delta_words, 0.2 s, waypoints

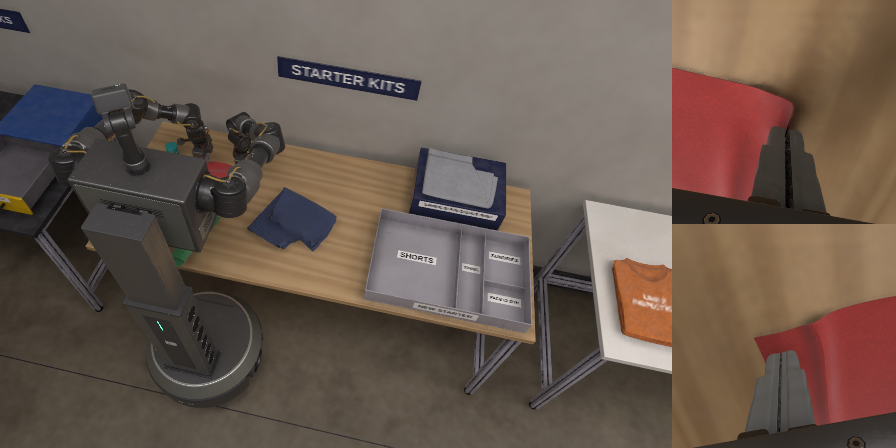R -325 1635 1473, 3 99 13, -19 13 -97, 0. L -513 1637 1518, 2 99 13, 20 -13 97, 2. Base. Camera 1681, 4 81 58, 100 -5 0

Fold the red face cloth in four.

R down 1 tipaway 0 open 5 L down 1 away 1 tipaway 0 close 2 B500500500
